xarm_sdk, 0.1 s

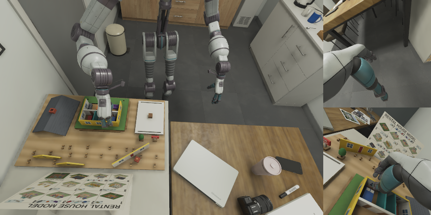R 539 -411 853, 8 -3 -100, 98 -20 9, 16, tips 21 39 153, 33 75 155, 10 76 155. L 304 390 621, -14 -9 -99, -99 -3 15, 119, tips 22 14 152, 30 -130 154, 6 -130 154. Base. Camera 964 -267 1661, -49 17 -85, 20 98 8
right.set_servo_cartesian([538.7, -411.3, 853.1, 175.0, 0.7, 78.3])
right.set_gripper_position(114)
right.move_thumb(20.8, 39.3, 153.4)
right.move_index(33.4, 75.4, 154.9)
right.move_middle(9.7, 75.9, 154.7)
left.set_servo_cartesian([304.0, 390.3, 620.6, 171.6, -4.9, -87.5])
left.set_gripper_position(850)
left.move_thumb(21.5, 13.6, 151.9)
left.move_index(29.9, -129.6, 153.6)
left.move_middle(5.8, -130.1, 154.5)
base.move(0.0, 0.0, 0.0)

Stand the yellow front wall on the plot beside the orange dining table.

right.set_servo_cartesian([542.6, -407.0, 894.1, 175.1, 0.2, 79.3])
right.set_gripper_position(116)
right.move_thumb(21.8, 39.3, 153.4)
right.move_index(33.4, 75.6, 154.9)
right.move_middle(8.7, 76.9, 154.7)
left.set_servo_cartesian([303.9, 390.4, 620.5, 171.5, -4.9, -87.5])
